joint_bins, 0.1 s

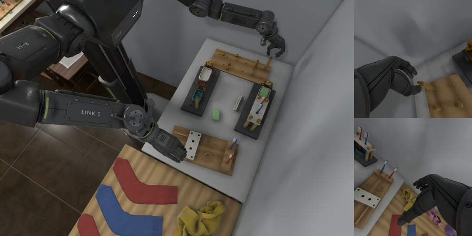R joints -30 128 2 125 46 -28 89, 470 -320 336, 0 0 -100, 100 0 0, 81, tips 13 -10 103, 18 89 104, 3 90 105, -11 90 102, -24 88 86. L joints 41 21 -11 47 15 -51 14, 667 373 145, -1 -1 -100, -95 -30 1, 26, tips 12 -20 105, 20 -59 105, 5 -59 106, -9 -34 55, -18 -33 50. Torso joints 923. Base. Camera 613 -443 978, -25 32 -92, 88 46 -8

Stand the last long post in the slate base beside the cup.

128 128 128 128 128 128 128 255 128 128 128 128 128 128 128 128 128 128 128 128 128 128 128 128 128 128 127 128 129 128 84 128 128 128 128 128 128 128 128 128 128 128 128 128 128 128 128 128 128 128
